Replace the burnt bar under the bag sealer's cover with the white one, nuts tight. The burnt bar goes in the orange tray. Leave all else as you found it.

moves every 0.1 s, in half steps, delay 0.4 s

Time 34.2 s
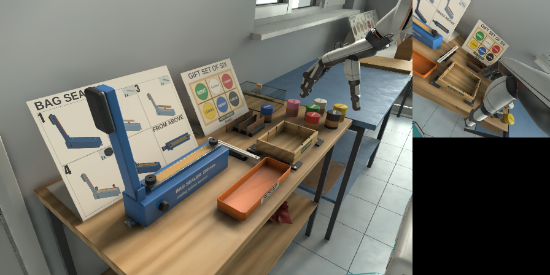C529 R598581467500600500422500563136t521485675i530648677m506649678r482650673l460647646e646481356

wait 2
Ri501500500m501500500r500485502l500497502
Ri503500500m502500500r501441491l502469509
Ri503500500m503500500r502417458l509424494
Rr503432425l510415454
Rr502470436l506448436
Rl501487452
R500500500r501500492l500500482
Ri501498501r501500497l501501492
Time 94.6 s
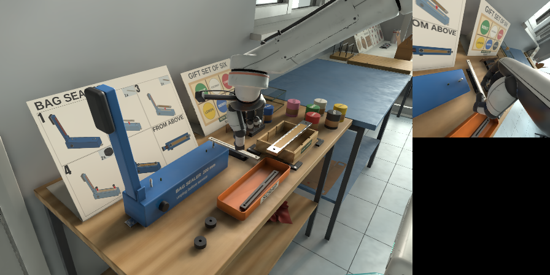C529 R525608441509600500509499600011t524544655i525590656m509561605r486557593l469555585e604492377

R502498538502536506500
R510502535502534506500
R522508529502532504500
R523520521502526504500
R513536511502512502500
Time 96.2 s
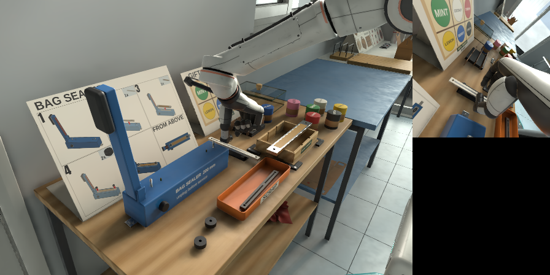C529 R525618458500600500563500577011t524543655i525590657m509561605r486557593l469555585e590506389

R502510500
hold
hold
hold
Rt500503500i500497500
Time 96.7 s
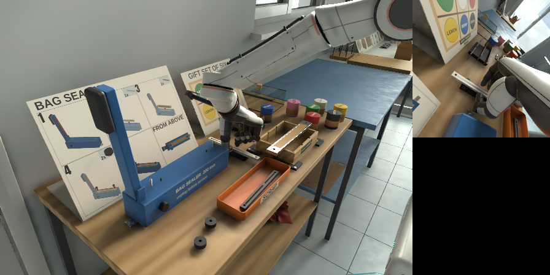C529 R525626459500600500563500578012t524543655i525591657m509561605r486557593l469555585e588508390

Rt500506500i500495500
Rt500505500
Ri500495500
Rt500502500i500495500
Rt500502500i501495500
Rt500498500i500499500
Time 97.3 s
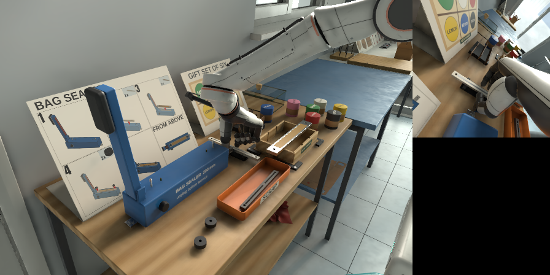C529 R526626458500600500563500578008t524545655i525588657m509561605r486557593l469555585e588508390

Rt500500498i500498498m499500499l501500499
Rt501503497i501496497m500500496r500501496l501501496
Rt501506497i501495497m500500495r500500496
R500496500m500500495r500500496l501501496
R500484500i501495499m500500495r500500496l501501496
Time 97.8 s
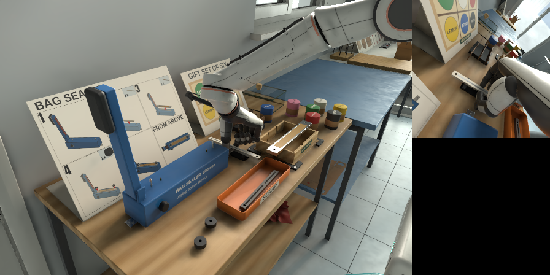C529 R526626459500600500563500578004t524547655i525583657m509561605r486557593l469555585e588508390

R502468498m500500496r500500496
R502446498t501505499i501495498m500500496r500501496l500501497
R500428498500498500500t501506499i501494497m500500496r500501496l500501497
R496412496500494500500m500500496r499501496l500501497
R493410488500488500500m500500496r499501496l500501497
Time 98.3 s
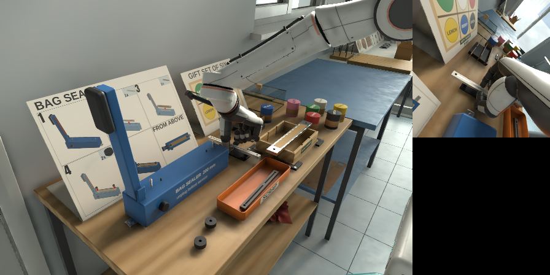C529 R525624458500600500563500578001t525549653i526582656m509562598r486557587l470557579e588508390

R483432477500476500500
R474464468500468498500m500502498r500502498l500501498
R470488464500464498500
R470496464500462500500
R472498464500464502500m500501499r499502499
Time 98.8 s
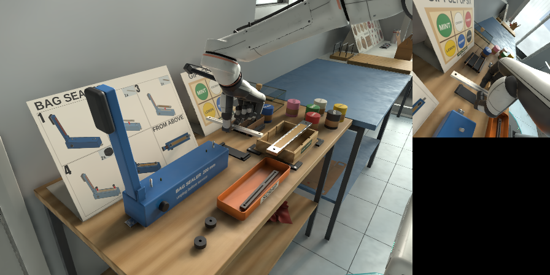C529 R524603456500600500557500582001t525549654i526582657m509562591r486558581l469559574e595500385

R470496464500464502500
R472498464500464502500
R472498464500462502500
R472498464500464502500
R472496464500464502500
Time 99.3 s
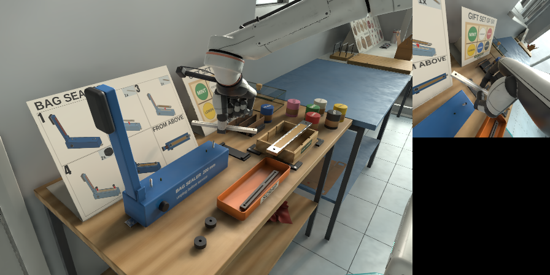C529 R514601446501600500521500598002t525549654i526582657m509564589r485561579l469560572e600495378

R472498464500462502500
R472498464498464502500
R472498464498464502500
R470496464500462502500
R472496464500462502500
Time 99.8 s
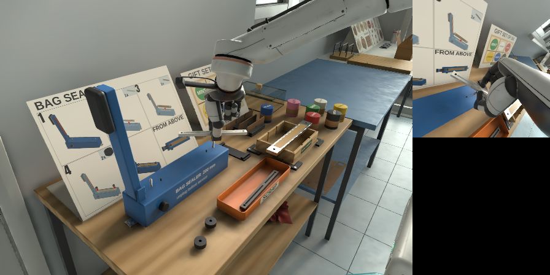C529 R507601436501600501489499599002t525549654i526582657m509564589r485561579l469560572e604492375

R472496466498464502500
R472498466498464502500
R472498466498464502500
R474500468498468502500
R478502471500470502500
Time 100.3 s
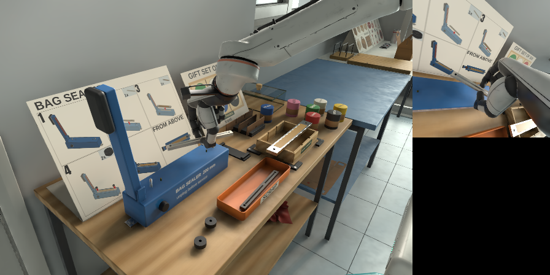C529 R498601425501600501452500588002t525549654i526582657m509564589r485561579l469560572e607490372

R480508473500472502500
R483516477498476502500
R491528487498486502500
R498532496
R502522500498500502500
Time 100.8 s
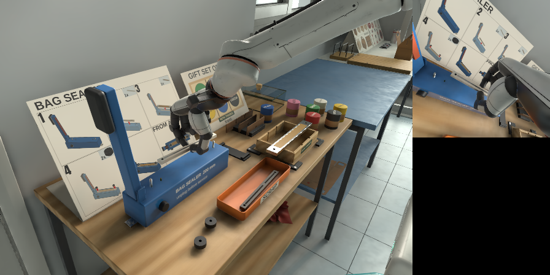C529 R490602416501600501427500569002t525549654i526582657m509564589r485561579l469560572e606491372

hold
hold
hold
R504500500498502498500
R506502502498504496500
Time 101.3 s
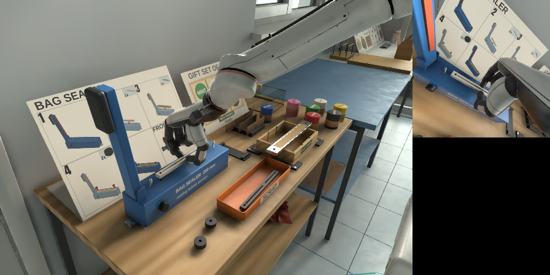C529 R488608415501600501423500564002t525549654i526582657m509564589r485561579l469560572e603492373

R506504502500504498500
R504504500
R504506498
R502508500
R502510500
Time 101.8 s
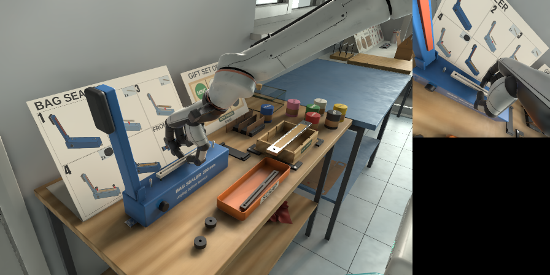C529 R489609415502600500424502565002t525549654i526582657m509564589r485561579l469560572e603493373

R502510500
hold
hold
Rt501504498i500496498
Rt500501500i500499500
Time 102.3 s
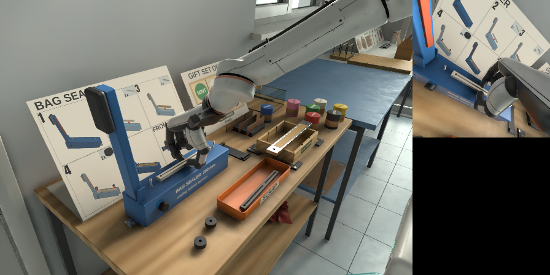C529 R489611415503600500424502566002t525549654i526582657m509564589r485561579l469560572e602493373

Rt500499500i500501500
Rt500499500
Rt500499499i500502500
R502500500t500498499i500503500
Rt500494500i499508501m500499502r500499502l500499502
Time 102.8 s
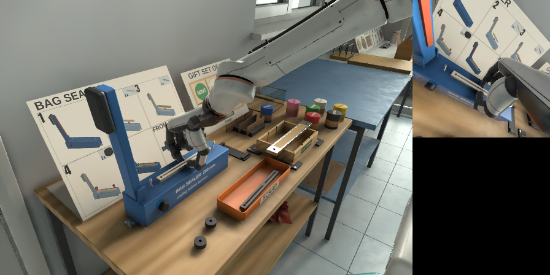C529 R489612415502600500424502566004t525548655i526581656m509564589r485561579l469560572e602493373

Ri498510501m500499508l500500504
Rt500498501i498509502m500499508r500497508l500498505
Ri498507502m500500509r500498505l501497508
Rt500501500m500499508r501496506
Ri499504502m500499507r501498505l501500504
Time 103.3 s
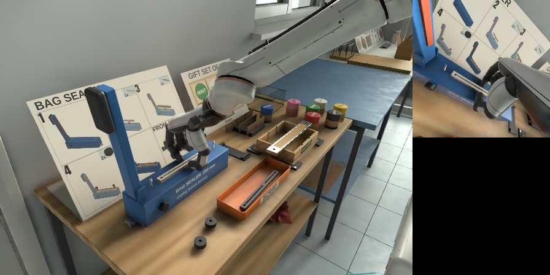C529 R489612415502600500424502566012t525542654i526588655m509563592r485560581l468559574e601493373

Rl501500502
Rr500500503l501500502
Ri499502502r499501502
R504496502t499496500i498506502r499501502l500499501
R506470502t499490500i498513501l500499501
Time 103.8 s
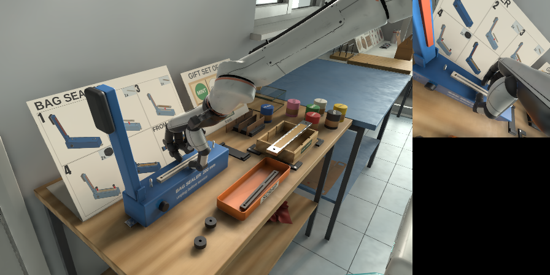C529 R489612415502600500424502566013t525543655i524592656m509562604r487556590l469557582e602493373

R512442507i498514501r500501501
R539440522i499504499
R570462540i501497499
R587484551498498500500i501495499
R591494554
R593498556
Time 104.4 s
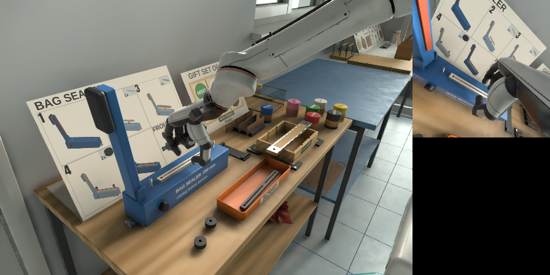C529 R491604416502600500424501565029t524534655i523606657m509562605r486557593l469555585e608490372

R591498556500500500500
R591498554
R593498554
R591500554500498500500
R589500553
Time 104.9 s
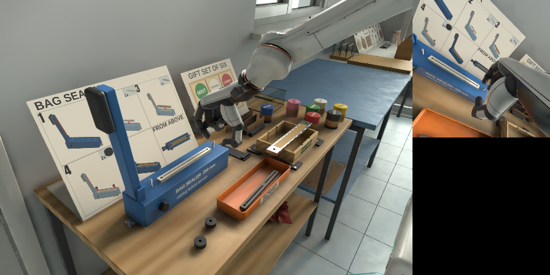C529 R514601431501600500424501565028t524533655i524601656m509562605r486557594l469555585e624484373

R591498556
R591498554502498498500
R593498556
R593500554
R589500553500498498500
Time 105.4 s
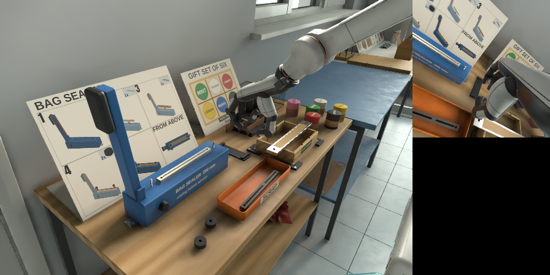C529 R537601444500600499423500564028t524533655i524601656m509562605r486557594l469555585e633482371

R587504551
R577514547
R560526536500500500500
R535538520
R514540507
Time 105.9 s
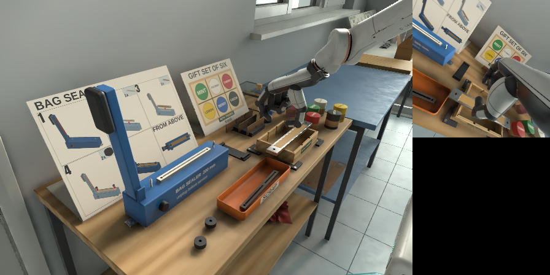C529 R561600459500600500422500563028t524533655i524601656m509562605r486557594l469555585e639481370

R502526500
R500508498502500498500
hold
hold
hold
